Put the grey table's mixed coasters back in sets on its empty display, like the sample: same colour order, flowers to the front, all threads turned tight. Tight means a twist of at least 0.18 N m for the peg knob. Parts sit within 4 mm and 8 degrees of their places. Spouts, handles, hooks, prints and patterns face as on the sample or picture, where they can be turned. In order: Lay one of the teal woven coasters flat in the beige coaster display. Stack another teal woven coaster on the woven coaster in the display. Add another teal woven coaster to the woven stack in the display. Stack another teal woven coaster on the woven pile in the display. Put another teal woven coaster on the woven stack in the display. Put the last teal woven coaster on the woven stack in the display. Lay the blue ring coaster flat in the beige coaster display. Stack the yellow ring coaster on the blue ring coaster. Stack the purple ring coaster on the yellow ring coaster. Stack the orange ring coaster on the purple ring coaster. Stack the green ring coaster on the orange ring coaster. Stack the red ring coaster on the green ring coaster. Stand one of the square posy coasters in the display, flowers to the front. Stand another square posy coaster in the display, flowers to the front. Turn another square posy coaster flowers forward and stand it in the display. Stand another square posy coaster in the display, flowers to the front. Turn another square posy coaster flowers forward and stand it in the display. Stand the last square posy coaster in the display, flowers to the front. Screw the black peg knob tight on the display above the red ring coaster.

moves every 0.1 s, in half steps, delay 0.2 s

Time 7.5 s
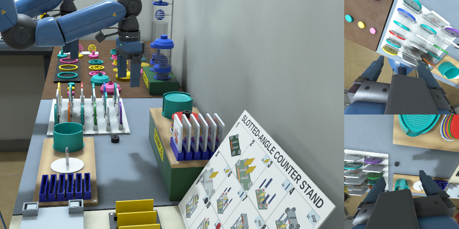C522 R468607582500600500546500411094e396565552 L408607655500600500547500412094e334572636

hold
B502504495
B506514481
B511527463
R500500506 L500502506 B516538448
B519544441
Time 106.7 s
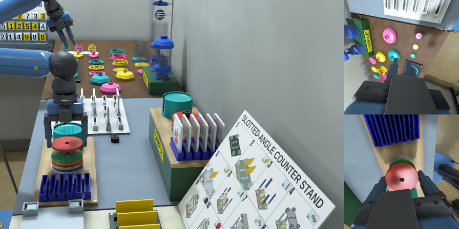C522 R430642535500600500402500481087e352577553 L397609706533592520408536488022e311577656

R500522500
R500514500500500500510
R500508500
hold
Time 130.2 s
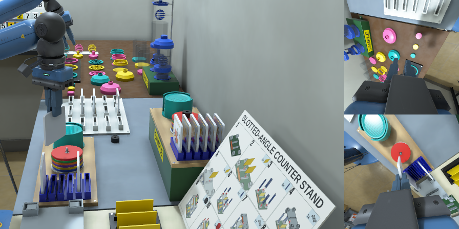C522 R425614518500600501597500477005e357576548 L397609706533592520408536488022e311577656

R510546435498458501500
R504570468498480499500
R501570489498492499500
R499552498
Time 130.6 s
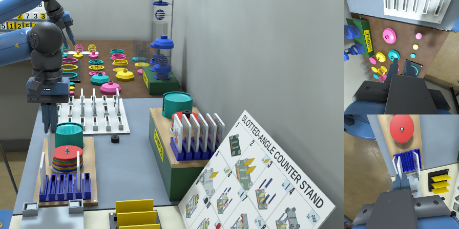C522 R428620501500600500599500517005e361575543 L397609706533592520408536488022e311577656

R500532500500500500500
R500520500
R502510499
hold
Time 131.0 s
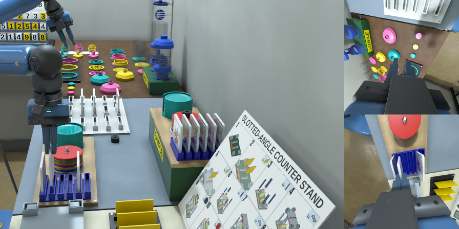C522 R428631500500600500598500519005e361575543 L397609706533592520408536488022e311577656

hold
hold
R499502502
R498506501
R498512501
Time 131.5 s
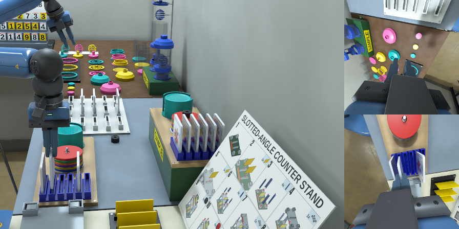C522 R428632500500600500598500519005e361575543 L397609706533592520408536488022e311577656

R500518500
R500522500
R500520500
R500516500
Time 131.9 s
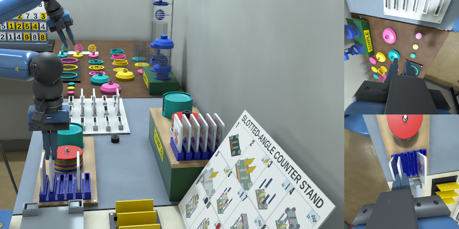C522 R428635500500600500598500519005e361575543 L397609706533592520408536488022e311577656

R500510500500500500510
R500504500500500500506
hold
hold
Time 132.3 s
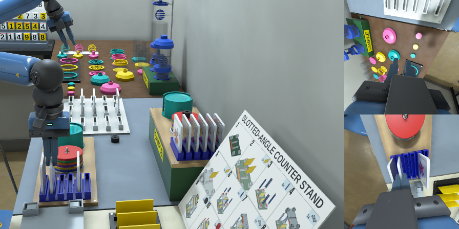C522 R428638500500600500598500519005e361575543 L397609706533592520408536488022e311577656

hold
hold
R500496500
R500484500
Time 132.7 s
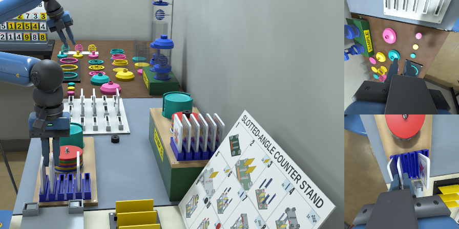C522 R428638500500600500598500519011e361575543 L397609706533592520408536488022e311577656

R499470504
R497456521
R497450542500500500511
R496466578
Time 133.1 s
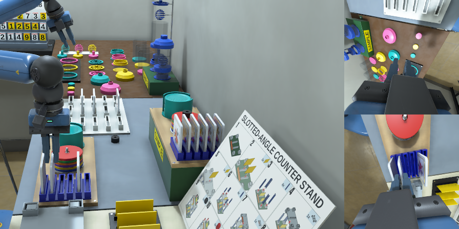C522 R428634501500600500598500519011e360575544 L397609706533592520408536488022e311577656

R495486611
R492498626
R491502631
R492504633
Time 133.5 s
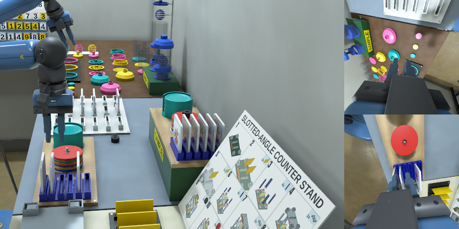C522 R427627520500600499598500519022e352577552 L397609706533592520408536488022e311577656

R494504632
R494502632
R494502632
R494504632
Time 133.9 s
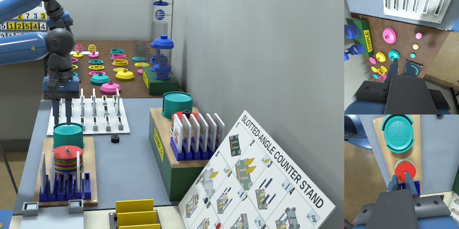C522 R425628549500600499598500519022e346578556 L397609706533592520408536488022e311577656

R494504632
R494502632
R494502634
R494504634
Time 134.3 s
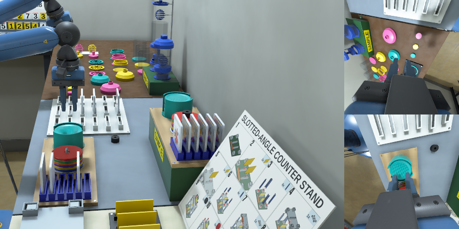C522 R424628578500600499598500519022e348578558 L397609706533592520408536488022e311577656

R494504634
R494502634
R494502632
R493502630
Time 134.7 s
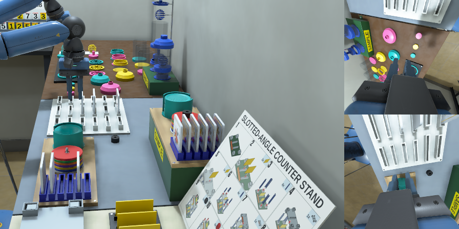C522 R423629607500600499598500519022e356576566 L397609706533592520408536488022e311577656

R494504624
R496512594
R497520559
R500520529
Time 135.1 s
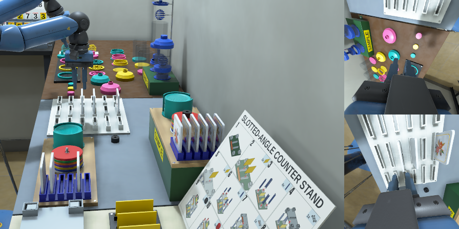C522 R421630634500600499598500519022e365572579 L397609706533592520408536488022e311577656

R502514508
R500508500
hold
hold
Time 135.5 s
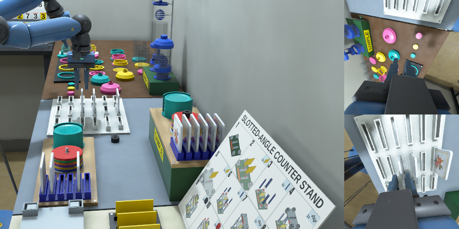C522 R421634639500600500598500519022e366571581 L397609706533592520408536488022e311577656

hold
R500506500
R500512500
R500520500
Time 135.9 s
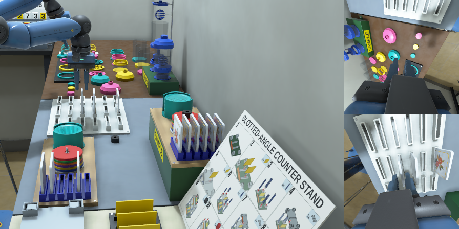C522 R421634639500600500598500519022e366571581 L397609706533592520408536488022e311577656

R500526500
R500522500
R500512500500500500478
R500504500
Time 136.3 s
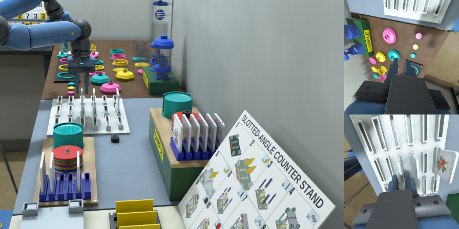C522 R421639639500600500598500519022e366571582 L397609706533592520408536488022e311577656

hold
hold
hold
hold
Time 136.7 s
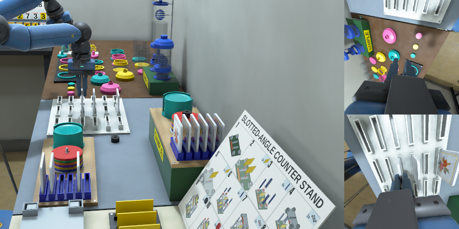C522 R421640639500600500598500519006e366571582 L397609706533592520408536488022e311577656

R500498500
R500482500
R499458498
R499424496
R501404487
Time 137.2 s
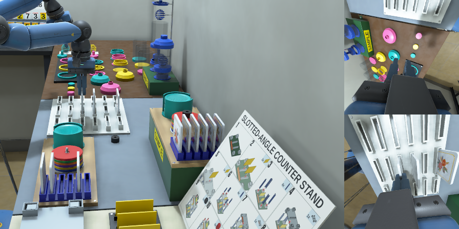C522 R421636639500600500598500519005e366571581 L397609706533592520408536488022e311577656

R504422453
R509456417
R509482388
R511498373 L499498498
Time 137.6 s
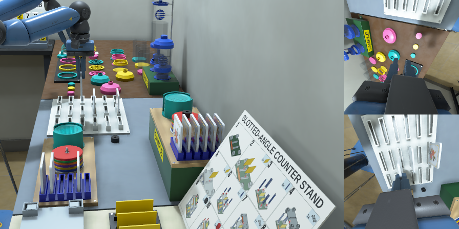C522 R422620629500600500598500519005e363573576 L397609706533592520408536488022e311577656

R512504366
R512504366
R512504368
R512504368
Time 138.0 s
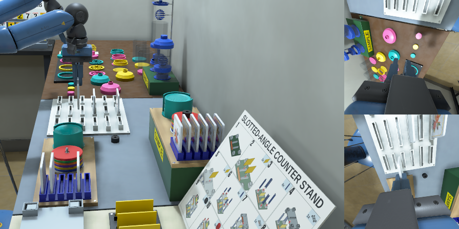C522 R424620601500600501598500519005e355577563 L397609706533592520408536488022e311577656

R512504368
R512504368
R514504366
R514506366
